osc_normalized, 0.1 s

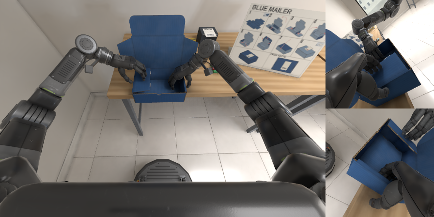R 526 -97 880, 2 -6 -100, -3 100 -7, 66, tips 15 7 125, 22 87 125, 3 88 125, -12 87 122, -27 88 109. L 507 125 951, 1 -31 -95, -3 95 -31, 54, tips 15 -12 124, 21 -82 125, 4 -81 126, -12 -82 122, -27 -81 111. Base. Head 0 55. Camera 87 1 1355, 53 0 -85, 0 -100 0

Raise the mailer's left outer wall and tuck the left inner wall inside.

[0.000, 0.000, 0.000, 0.000, 0.000, 0.000, -0.40, 0.000, 0.000, 0.000, 0.000, 0.000, 0.000, 0.000, 0.000, 0.000, 0.000, 0.000, 0.000, 0.000, 0.000, 0.000, 0.001, -0.003, -0.021, 0.043, -0.001, 0.000, -0.07, -0.001, -0.008, 0.000, 0.000, 0.000, 0.000, -0.002, 0.006, 0.000, 0.000, 0.009, 0.000, 0.000, 0.000, 0.000, 0.000, 0.000, 0.000, 0.000, 0.000]
